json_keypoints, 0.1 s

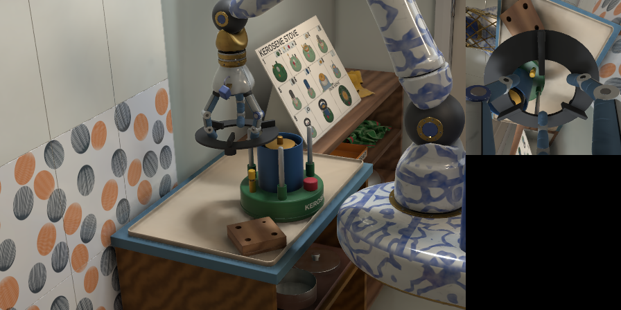R 486 11 1007, 1 0 -100, 98 -21 1, 84, tips 0 -51 147, 44 24 147, -43 24 147. Base. Camera -292 1380 1610, 46 -80 -39, -88 -48 -6
{"arm": {"points": [485.3, 10.5, 1127.4, 435.5, 21.7, 1007.0, 537.1, -0.7, 1007.8], "thumb": [0.0, -50.5, 146.8], "index": [44.4, 24.1, 146.9], "middle": [-42.9, 23.7, 147.0]}, "base": [0.0, 0.0, 0.000]}

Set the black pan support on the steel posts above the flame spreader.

{"arm": {"points": [453.2, -25.3, 1140.2, 373.2, -14.8, 1019.9, 533.8, -37.1, 1020.4], "thumb": [0.0, -95.5, 135.9], "index": [85.4, 54.1, 131.9], "middle": [-85.0, 55.6, 131.1]}, "base": [-0.1, 0.0, 0.000]}
